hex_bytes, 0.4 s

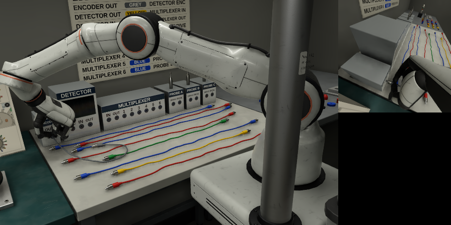R -431 441 1007, -35 92 19, 82 21 54, 0, tips 24 50 155, 26 77 157, 9 64 89, -15 61 80, -31 60 73. Base. Camera 482, -2 34 94, 100 4 0

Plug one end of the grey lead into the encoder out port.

82B7FD80C800800800FFB7FF8037F27FF7F97F580080C7FC800800800800800800800800800
